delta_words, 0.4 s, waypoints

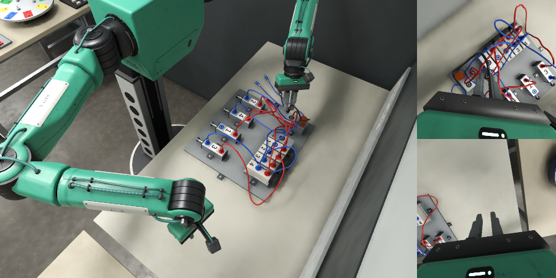R -43 742 217, 2 100 0, -69 1 -72, 20. L 293 766 676, 3 92 -38, -100 0 -9, 11. Base. Camera 956, 0 82 57, 100 1 0

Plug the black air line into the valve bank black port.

R down 1 L left 6 down 71 near 43 tipnear 11 cw 10 close 11 B500500500
